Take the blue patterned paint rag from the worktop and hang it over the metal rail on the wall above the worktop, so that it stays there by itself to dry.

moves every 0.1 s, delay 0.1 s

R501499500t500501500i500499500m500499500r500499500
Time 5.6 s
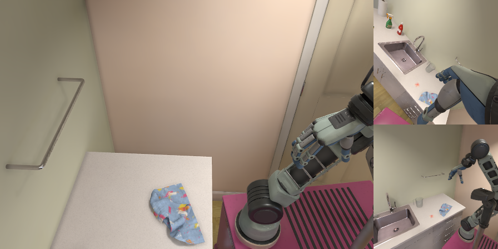C543 R570625361499600499401499487081t513490603i518589604m503590605r489590602l476588586e625662422

R499502502t500505501i500495501m500495500r500495500l500497502
R497505506500498500500t500504501i500494501
R493511512500497501500t500506501i500494501m500495500r500495500l500497502
R487518519499495501500m500495500r500496500l500496502
R483525526499493501500t500511502i500496501m500498500
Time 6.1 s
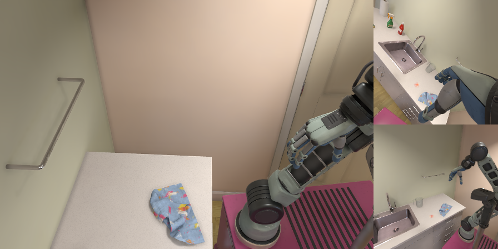C543 R568629364499600499401499484075t513495605i518582606m503584605r490584602l476585588e628663426

R479531531499492502500t500502500i500499500m500498500r500498500
R477533533499492503500t500510501i500495500m500497500
R477533533499492502500t500496499i500502499m500499500
R477533533499491502500t500507500i500497500m500497500
R477533533499491502500t500494499i500503500m500501500
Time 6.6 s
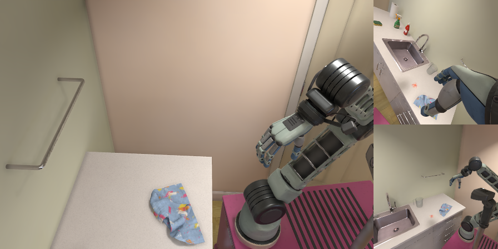C543 R555646381496600497405496469065t513502605i518579606m503580605r490582602l476582589e639669444

R477532533499492502500t500496499
R477532532499492502500m500501500
R477532532499491502500
R477534533499491502500
R477533533499491502500
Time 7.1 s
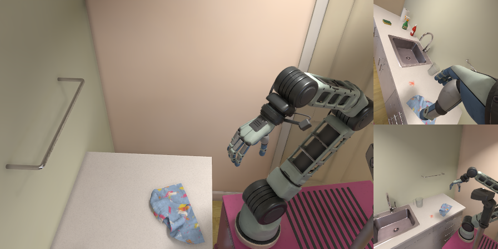C543 R542664399494600494412492453070t512498604i518581606m503581605r490582602l476582589e642675461

R476534533499491502500
R477532532499492502500
R477533532499492502500
R477533532499491502500
R477533533499491503500
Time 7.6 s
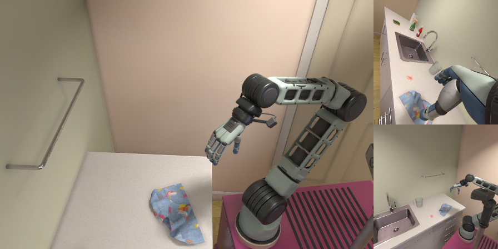C543 R528683417492599490421487440070t512498604i518581606m503581605r490582602l476582589e640679477

R477532532499491503500
R476533533499491502500
R476533532499492502500
R476533532499492502500
R477532531499491502500
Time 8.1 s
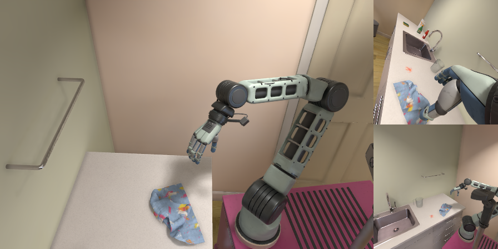C543 R515701434489598486432483429070t512498604i518581606m503581605r490582602l476582589e632684493

R477533533500491502500
R479530530500492502500
R481525525499493502500
R486518518499495501500
R492512512500497501500
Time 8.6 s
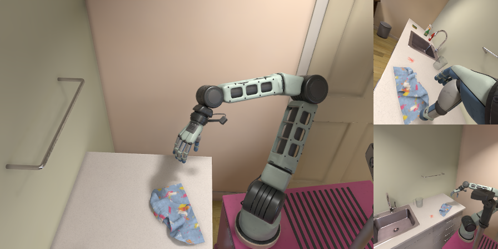C543 R503717450489598482444479420070t512498604i518581606m503581605r490582602l476582589e620690509

R496506506
hold
hold
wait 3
R502498498
hold
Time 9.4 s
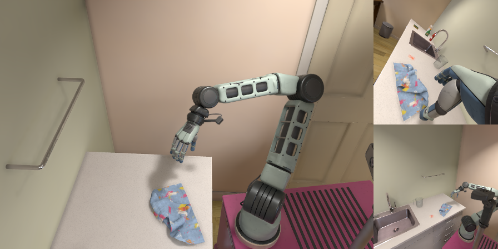C543 R501720453488598483446479419070t512498604i518581606m503581605r490582602l476582589e618692512

hold
Rt500502500i500501500m500499500l500502499
R498503497501501499500t500506500i500497500m500495500r500495500l501495502e497499501
R496510495502502499500l501493503e495496498
R492520492503504498500t500506500m500495500r500495500e493488491
R488530490504506497500i500497499m500496500r500495500
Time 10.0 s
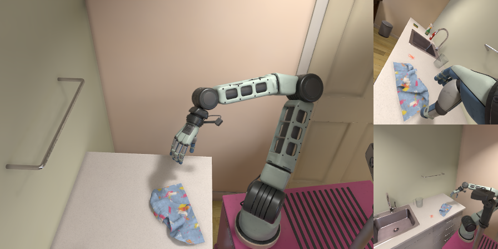C543 R500722452489598484445481419063t513502604i518579606m503577605r490578602l477579590e617691512

R484539487505508496500i500497500
R482543485506509495500i500496500
R482546484506510495500t500504500i500499500m500499500
R483548486505509496500t500500501i500498500
R489547490504506497500t500499500
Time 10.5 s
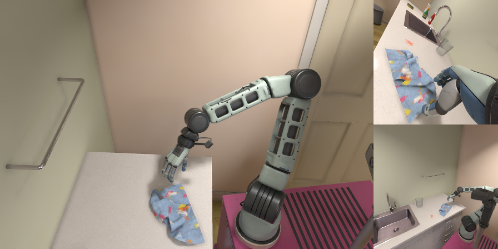C543 R492743446495600494432493427055t513506604i518574606m503573605r490573602l477575592e607676500

R495542495502503499500
R498533498
R500523499
R501516499
R501511499
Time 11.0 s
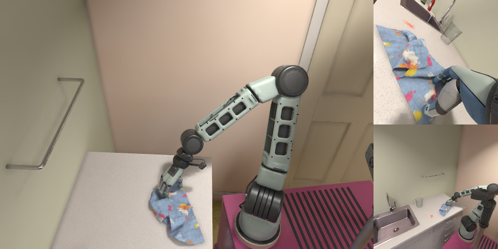C543 R488763443498600498428497431055t513505604i518573606m503573605r490573602l477575592e594670496

R501506499
Rt500501500
Rt500502501
hold
Rt500506501i500497500m500496500r500496500l500496500
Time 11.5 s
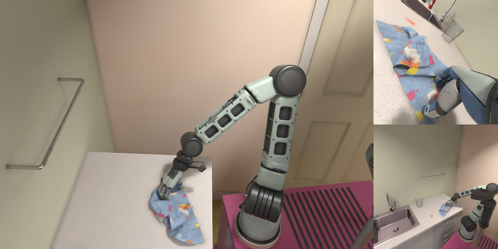C543 R488766443498600499427498431056t512504604i518573606m503573605r490573602l477575592e592670495

R502503500t500505500i500496500
R502502501t501506500i500498500m500499500r500495500l500496500
R502502501t501520498i500491499m500496499r500496500l500497500
R502502501t503533493i500484498m500492499r500496500l500497500
R502502500t503537490i500482497m500489498r500496500l500496500
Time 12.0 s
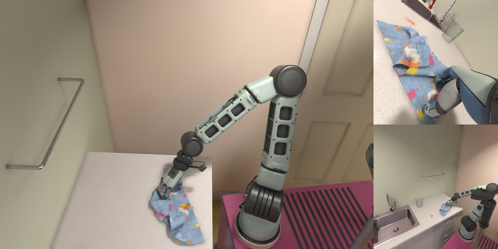C543 R488766444498600499427498431049t512508604i517569605m503570605r490568602l477570592e592670495

R502502500t503529490i500484496m500487498r500492500l500492500
R503501501i500487497m500488499r500490500l500490500
R502500501500500500500t501508498i500490498m500490499r500490500l500490500
R502499501t500508497i499488497m500493499r500492500l500492500
R502500501t500509496i499487496m500494499r500494500l500494500
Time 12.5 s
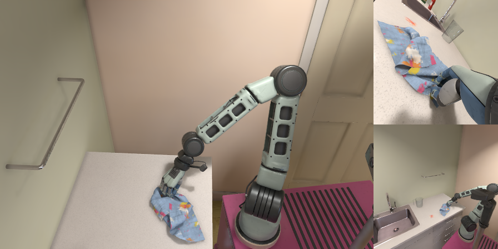C543 R489766444498600498427497431000t515543597i518552603m504552603r490557602l477558592e593671497

Rt501511495i499486495m500495499r500495500l500495500
R502500500i500485495m500495499r500496500l500496500
R503501501t501512494i500484495m500494499r500497500l500497500
Rr500497500l500497500
R503501500t501513493i499483494m501494498r500497500
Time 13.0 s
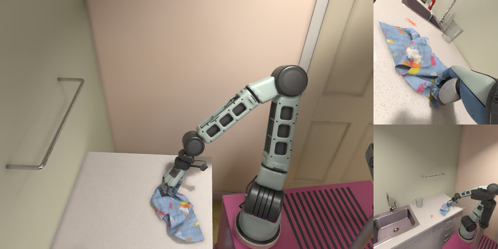C543 R489766445498600498427497431000t516543598i518553604m503548603r490549602l477551592e594671497

Rt501514492i498482493r500497500l500497500
R502501500t500515492m501495498
Rm500495498
Ri499481493
Rr500499500l500499500
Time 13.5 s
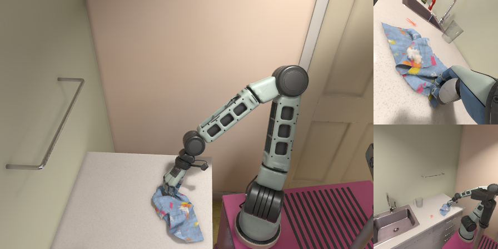C543 R490766445498600498427497431000t515543599i517553605m503546603r490546602l477547592e595671497

R501501500t501515491
R501496500t501516491i499480492m500494498r500499500
R501489500r500499500l500499500
R501477500500503501500
R501464500499506503500t502517490i503479492r500499500l500499500
R500454499499509505500r500499500
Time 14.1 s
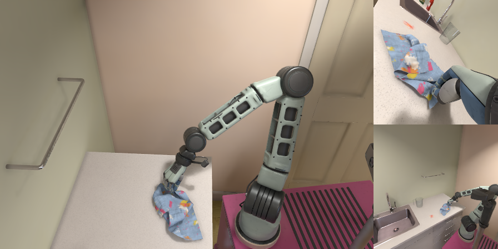C543 R490759445497600498426496433000t514543599i513553605m502545604r490544602l477546592e599671495

R499449498498511506500m501494498
R496448496498511506500i504479492r500499500l500499500
R491448494498512507500t502518489m501494497
R486448491497513507500t502518489i503478491
R483452489497512507500r500499500
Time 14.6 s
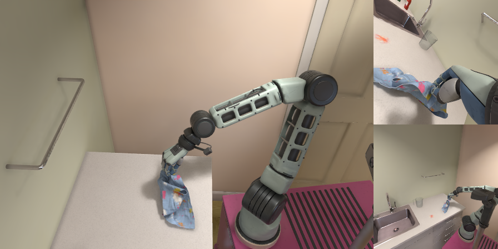C543 R487732443484599496415484450000t516543600i516553606m503541602r490543602l476544592e615669483

R479453487498513507500t501518489
R477453486498513508500
R477454485497513508500
R476454485497513508500
R476456485498513507500
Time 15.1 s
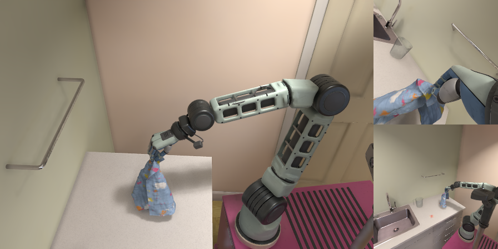C543 R475706436470595496408470473000t515543600i513553606m503541602r490542602l477544592e615662464

R476456485498513507500
R475455485498513508500
R476456486497512508500
R479461487498511507500
R482466488498510506500
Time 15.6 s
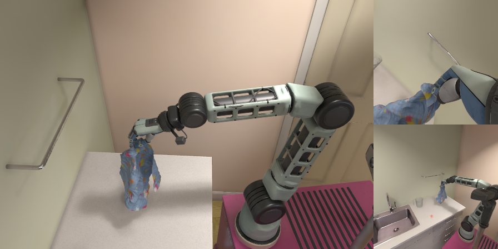C543 R461682428458591500409458496000t515543600i513553606m503541602r490542602l477544592e609656443

R488476492499507504500
R493484495499504503500
R497493498
hold
hold
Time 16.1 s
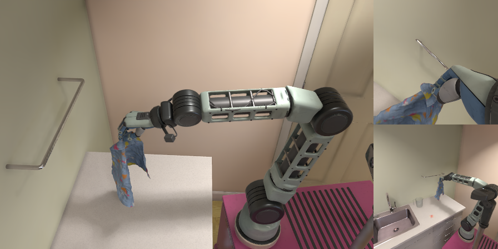C543 R456673425453588503412453505000t516543600i513553606m503541602r490542602l477544592e605655434

hold
hold
hold
hold
hold
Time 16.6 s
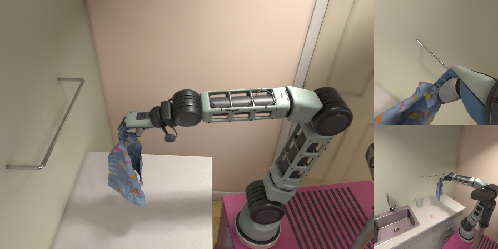C543 R456673425453588503412453505000t516543600i513553606m503541602r490542602l477544592e605655434

hold
hold
hold
R501499501
hold
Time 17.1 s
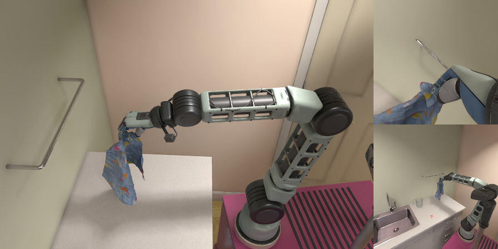C543 R456673425453588503412453505000t516543600i513553606m503541602r490542602l477544592e605655434

hold
hold
hold
hold
hold
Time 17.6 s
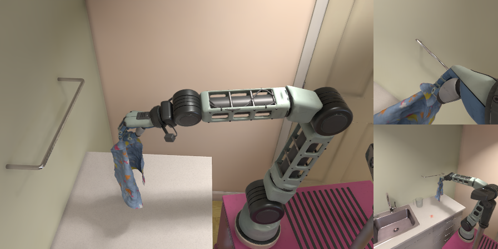C543 R456673426453588503412453505000t516543600i513553606m503541602r490542602l477544592e605655434

hold
hold
hold
hold
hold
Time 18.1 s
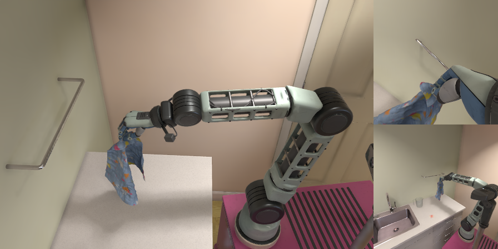C543 R456673426453588503412453505000t516543600i513553606m503541602r490542602l477544592e605655434

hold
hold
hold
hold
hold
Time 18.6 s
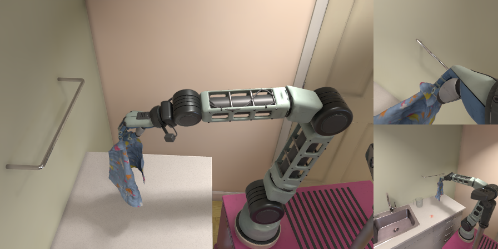C543 R456673426453588503412453505000t516543600i513553606m503541602r490542602l477544592e605655434

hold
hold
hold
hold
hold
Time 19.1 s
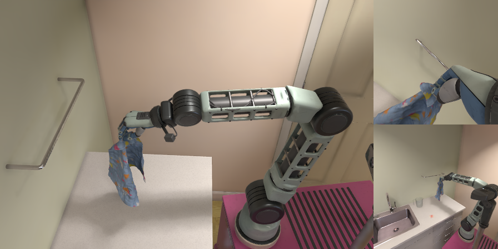C543 R456673426453588503412453505000t516543600i513553606m503541602r490542602l477544592e605655434

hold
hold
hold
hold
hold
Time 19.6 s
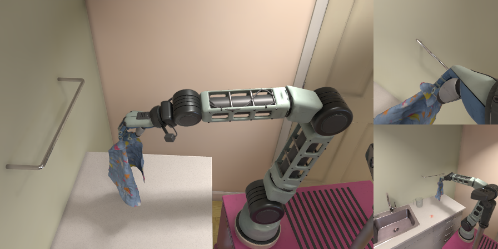C543 R456673426453588503412453505000t516543600i513553606m503541602r490542602l477544592e605655434

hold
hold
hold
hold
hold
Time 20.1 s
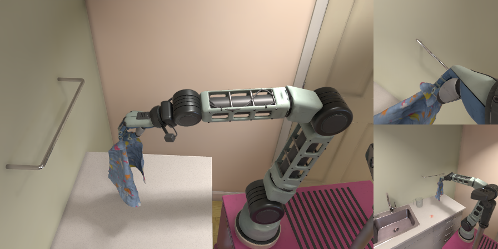C543 R456673426453588503412453505000t516543600i513553606m503541602r490542602l477544592e605655434

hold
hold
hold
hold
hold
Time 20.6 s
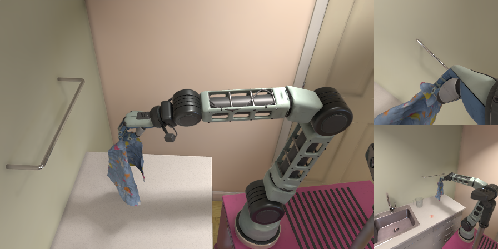C543 R456673426453588503412453505000t516543600i513553606m503541602r490542602l477544592e605655434

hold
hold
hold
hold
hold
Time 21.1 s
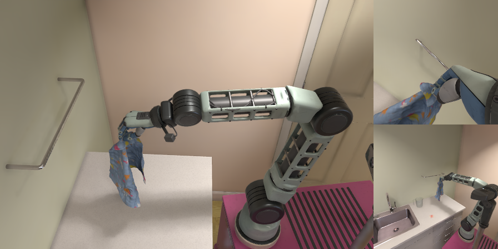C543 R456673426453588503412453505000t516543600i513553606m503541602r490542602l477544592e605655434

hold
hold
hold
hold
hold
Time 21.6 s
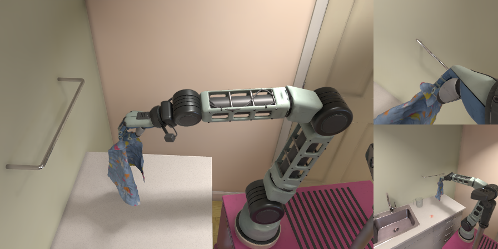C543 R456673426453588503412453505000t516543600i513553606m503541602r490542602l477544592e605655434

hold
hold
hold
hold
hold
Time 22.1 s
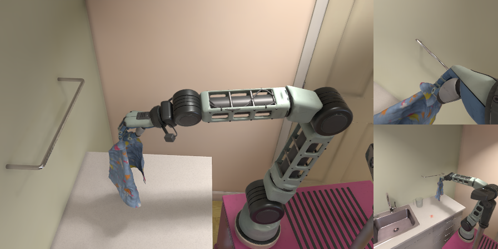C543 R456673426453588503412453505000t516543600i513553606m503541602r490542602l477544592e605655434

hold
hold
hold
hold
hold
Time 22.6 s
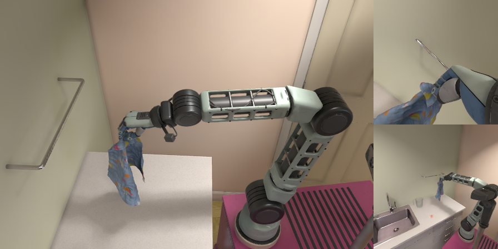C543 R456673426453588503412453505000t516543600i513553606m503541602r490542602l477544592e605655434

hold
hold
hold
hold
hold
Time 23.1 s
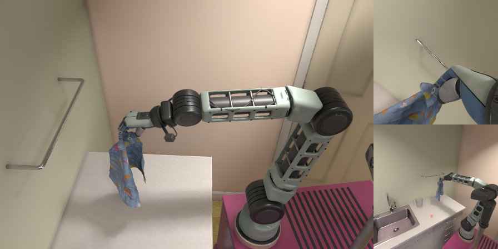C543 R456673426453588503412453505000t516543600i513553606m503541602r490542602l477544592e605655434

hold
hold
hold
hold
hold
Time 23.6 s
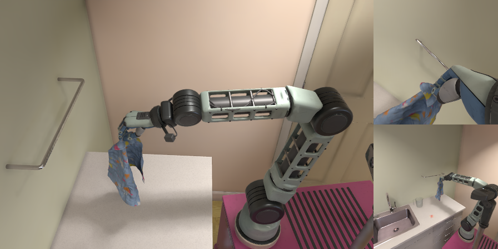C543 R456673426453588503412453505000t516543600i513553606m503541602r490542602l477544592e605655434

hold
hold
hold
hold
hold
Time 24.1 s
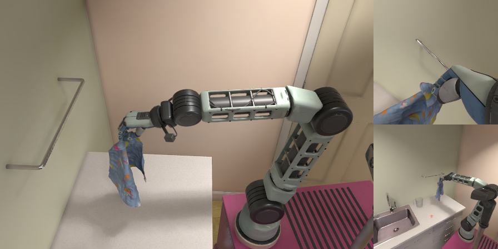C543 R456673426453588503412453505000t516543600i513553606m503541602r490542602l477544592e605655434

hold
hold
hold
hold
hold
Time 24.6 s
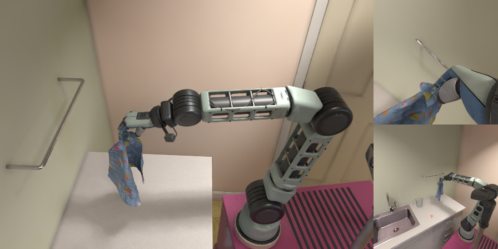C543 R456673426453588503412453505000t516543600i513553606m503541602r490542602l477544592e605655434

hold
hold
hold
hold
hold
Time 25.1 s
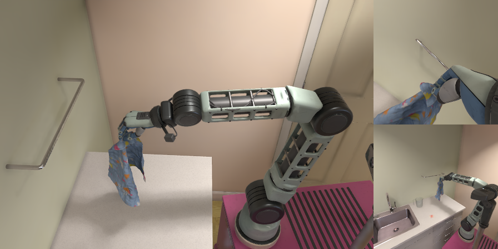C543 R456673426453588503412453505000t516543600i513553606m503541602r490542602l477544592e605655434

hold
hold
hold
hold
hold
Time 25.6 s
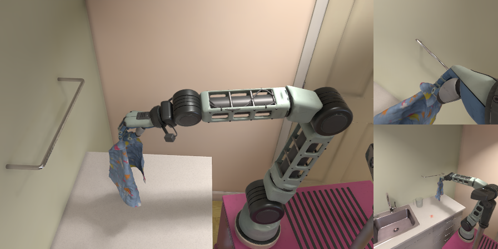C543 R456673426453588503412453505000t516543600i513553606m503541602r490542602l477544592e605655434

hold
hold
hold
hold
R500494499500501501500
R499487500500501503500
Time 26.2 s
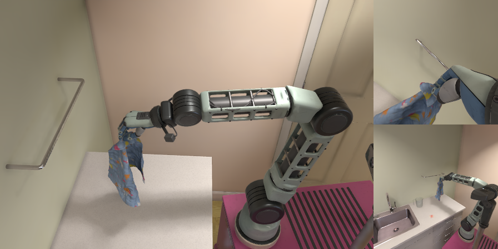C543 R456673426453588503412453505000t516543600i513553606m503541602r490542602l477544592e605655434

R496476500501500505500
R494466500501500508500
R492456500500500510500
R490450501500500511500
R489447501501500512500
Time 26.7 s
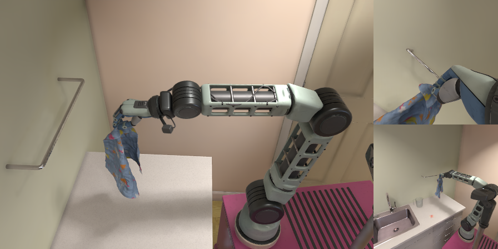C543 R452659426444582504418443505000t516543600i513553606m503541602r490542602l477544592e603654433

R490448501501500512500
R490448501501500512500
R490447501501500512500
R489448501501500512500
R489447501501500512500
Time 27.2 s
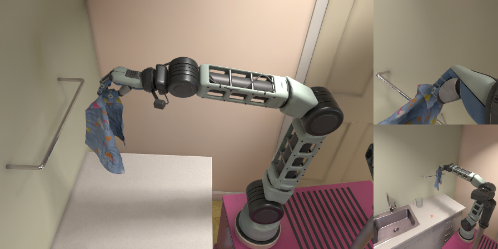C543 R446631426428569505431427504000t516543600i513553606m503541602r490542602l477544592e596653432

R490449501501500512500
R489447501500500513500
R488448501500500512500
R486450501501500512500
R480454502501500513500
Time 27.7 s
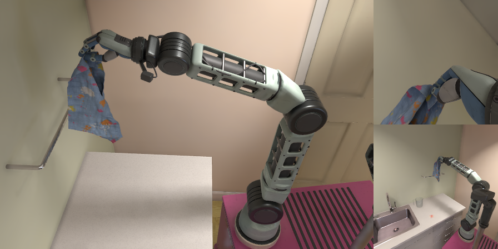C543 R439602427415552506449414504000t516543599i513553606m503541602r490542602l477544592e584652432

R473460503501500513500
R466470503501499512500
R461479503501499511500
R457489503500500510500
R456496503500500509500
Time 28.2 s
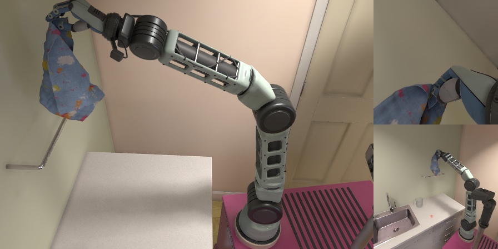C543 R423583428406532506468405502000t516543599i513553606m503541602r490542602l477544592e561653434

R457502503500500507500
R459506503500500505500
R467516502500500501500
R477526502500500497500
R488530501500500494500
